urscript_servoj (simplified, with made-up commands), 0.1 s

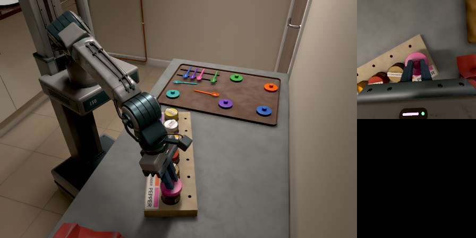R joints 37 58 32 56 -19 58 -29, 740 -247 100, 28 8 -96, 26 -96 -1, 16. Torso joints 504. Base. Camera 1032 -592 679, -47 61 -63, 80 60 -1
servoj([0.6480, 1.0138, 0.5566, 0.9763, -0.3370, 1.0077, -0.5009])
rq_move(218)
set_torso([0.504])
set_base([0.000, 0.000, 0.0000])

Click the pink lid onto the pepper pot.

servoj([0.6480, 1.0152, 0.5562, 0.9768, -0.3372, 1.0061, -0.5010])
rq_move(255)
set_base([0.000, 0.000, -0.0002])
